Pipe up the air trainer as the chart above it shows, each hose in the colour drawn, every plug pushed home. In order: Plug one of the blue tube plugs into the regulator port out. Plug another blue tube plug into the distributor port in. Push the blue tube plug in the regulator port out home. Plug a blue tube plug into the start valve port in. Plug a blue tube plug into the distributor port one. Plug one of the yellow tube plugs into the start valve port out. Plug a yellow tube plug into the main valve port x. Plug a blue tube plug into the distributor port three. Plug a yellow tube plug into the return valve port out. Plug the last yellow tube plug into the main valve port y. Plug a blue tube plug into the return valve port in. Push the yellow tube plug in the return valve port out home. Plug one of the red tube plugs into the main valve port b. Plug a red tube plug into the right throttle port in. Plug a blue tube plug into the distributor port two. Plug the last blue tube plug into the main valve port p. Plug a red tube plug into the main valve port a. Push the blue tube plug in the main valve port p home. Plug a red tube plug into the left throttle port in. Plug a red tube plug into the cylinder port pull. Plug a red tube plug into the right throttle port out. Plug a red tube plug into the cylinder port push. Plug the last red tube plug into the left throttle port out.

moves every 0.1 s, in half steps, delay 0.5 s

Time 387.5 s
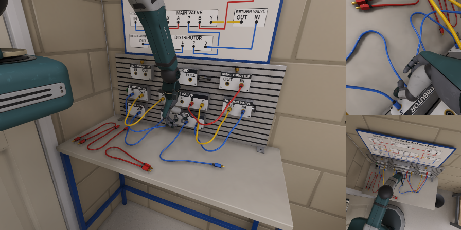C524 R510593438566575497428564528013t517527606i517567608m506544574e470461393

R488506451525528495500
R493508453525528495500
R500510457525528495500
R506514460526528497500
R513518463526526497500
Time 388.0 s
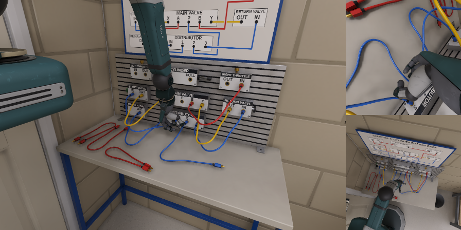C524 R507594427569572495441560554013t517527606i517567608m506544574e470456390

R518520466525526495500
R522522469525526495500
R527522472525526495500
R529524472527526495500
R531526471527526495500
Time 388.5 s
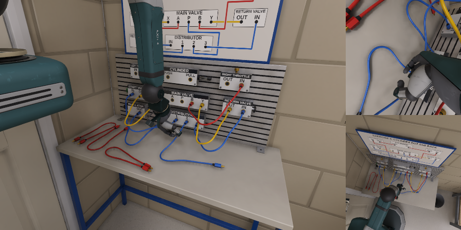C524 R506597415571570494463544582013t517527606i517567608m506544574e475458387

R535526471528526496500
R541526471525526495500
R551528471522524496500
R560528474516520497500
R566522481508516498500
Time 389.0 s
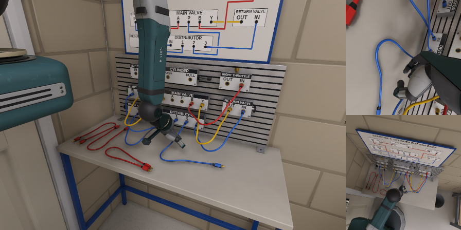C524 R511602408572569493484526595013t517527606i517567608m506544574e481467385

R566520485502512500500
R565518487500512500500
R561516488500510500500
R537510493
R513504495
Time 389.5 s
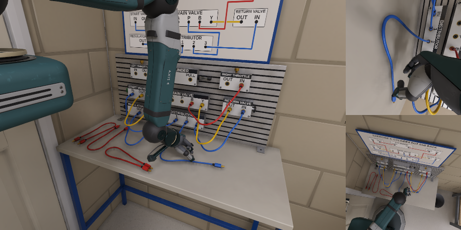C524 R525610400572568491508505600013t517527606i517567608m506544574e491482378

hold
hold
R508502498500502500500
R514504497
R518506496500502500500
